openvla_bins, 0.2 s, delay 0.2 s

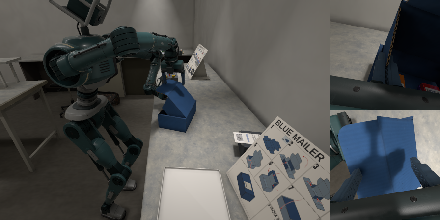R 51 -152 970, 14 76 63, 93 11 -34, 92. L 90 -88 1096, 95 22 -22, -29 41 -87, 2. Base. Camera 551, -4 -88 -47

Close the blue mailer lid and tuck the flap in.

135 143 133 136 118 147 203 128 128 128 128 128 128 1 128 128 128
